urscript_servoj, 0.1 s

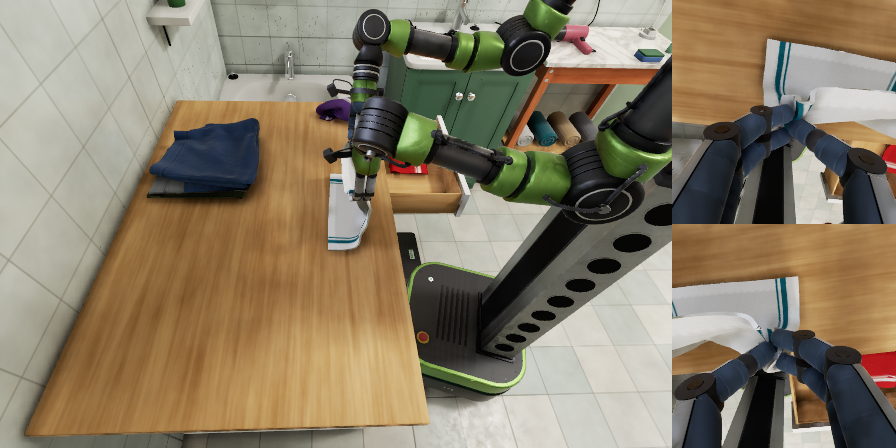R joints -16 12 87 40 -93 93, 522 -20 1012, 8 3 -100, 27 -96 -1, 0, tips 0 -16 144, 12 -2 145, -12 -1 144. L joints 4 -5 107 38 -89 110, 459 181 1013, 2 1 -100, 34 -94 0, 0, tips 0 13 144, 12 0 145, -12 -1 146. Torso joints 833. Base. Camera 380 705 1564, 15 -60 -78, -96 -28 3
servoj([-0.2786, 0.2096, 1.5231, 0.7056, -1.6256, 1.6205]) # right
rq_move(255) # right
set_thumb([0.000, -0.016, 0.144]) # right
set_index([0.012, -0.002, 0.145]) # right
set_middle([-0.012, -0.001, 0.144]) # right
servoj([0.0704, -0.0803, 1.8733, 0.6610, -1.5540, 1.9120]) # left
rq_move(255) # left
set_thumb([0.000, 0.013, 0.144]) # left
set_index([0.012, 0.000, 0.145]) # left
set_middle([-0.012, -0.001, 0.146]) # left
set_torso([0.833])
set_base([0.000, 0.000, 0.0000])

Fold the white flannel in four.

servoj([-0.2762, 0.1779, 1.5271, 0.7095, -1.6276, 1.6198]) # right
set_thumb([0.000, 0.003, 0.135]) # right
set_index([0.012, -0.016, 0.137]) # right
set_middle([-0.012, -0.013, 0.138]) # right
servoj([0.0622, -0.1217, 1.8764, 0.6650, -1.5282, 1.9036]) # left
set_thumb([0.000, -0.008, 0.133]) # left
set_index([0.012, 0.015, 0.137]) # left
set_middle([-0.012, 0.017, 0.136]) # left
set_base([0.000, 0.000, -0.0004])
